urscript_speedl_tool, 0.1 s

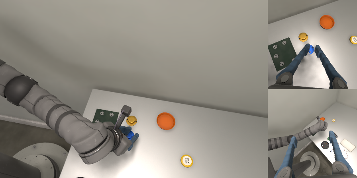R -238 265 55, 47 65 60, 72 10 -68, 124. L 5 644 227, 37 85 38, 72 0 -69, 20. Camera 685, 2 83 55, 100 -2 0

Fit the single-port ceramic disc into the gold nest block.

speedl(in_tool([0.000, 0.000, 0.000, 0.00, 0.00, 0.00]), a=5) # right
rq_move(0) # right
speedl(in_tool([-0.042, -0.029, -0.006, 0.01, 0.41, -0.02]), a=5) # left
rq_move(213) # left
